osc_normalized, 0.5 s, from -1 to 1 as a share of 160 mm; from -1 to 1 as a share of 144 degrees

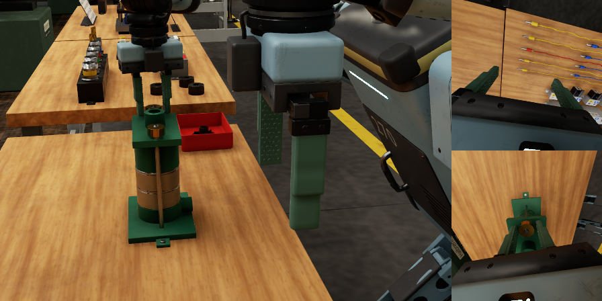R 523 -155 204, 0 1 -100, -98 -18 0, 38. L 419 458 327, 0 0 -100, 0 100 0, 110. Base. Camera 520 867 516, -12 -92 -37, -99 13 -1

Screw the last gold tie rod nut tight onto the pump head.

[0.001, 0.000, 0.003, 0.002, -0.004, 0.444, 0.34, 0.000, 0.000, 0.000, 0.000, 0.000, 0.000, -1.00, 0.000, 0.000, 0.000]
